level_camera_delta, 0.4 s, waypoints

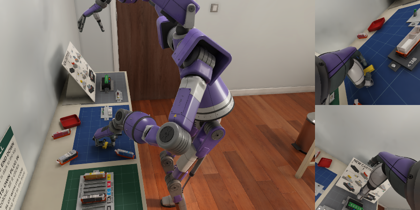R -351 344 1329, 0 100 0, -99 0 -17, 96, tips 15 -12 123, 21 106 124, 4 106 125, -13 107 122. L -223 770 857, -4 100 0, 99 4 -13, 13, tips 17 -27 106, 17 -67 108, 6 -43 74, -10 -40 66. Base. Camera 773, 2 52 85, 100 -4 0

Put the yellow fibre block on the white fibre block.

L500500500500500500491t500495500i500509499m500500500r500501499 B500500500
